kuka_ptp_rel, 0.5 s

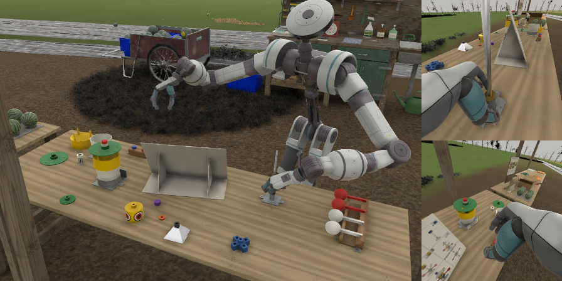R joints 58 57 -23 111 40 -90 79, 746 -421 341, 26 27 -93, 70 -71 -1, 50, tips 21 23 153, 30 93 154, 6 93 154. L joints 24 52 -19 111 74 -53 10, 571 240 56, -19 -46 -87, -93 36 1, 20, tips 24 -30 133, 26 -84 136, 9 -56 79. Torso joints 508. Base. Camera 1810 1162 1085, -60 -67 -45, -75 66 1

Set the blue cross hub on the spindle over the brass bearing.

R: GRIP(50.3)
L: PTP_REL {A1 0.08, A2 0.26, A3 0.23, A4 -0.08, A5 0.47, A6 -0.15, A7 -0.20}
L: GRIP(18.2)
L: SET_thumb({thumb_x 0.0, thumb_y -2.4, thumb_z 0.0})
L: SET_index({index_x -1.0, index_y -1.0, index_z 0.0})
L: SET_middle({middle_x 0.0, middle_y 0.6, middle_z 12.5})
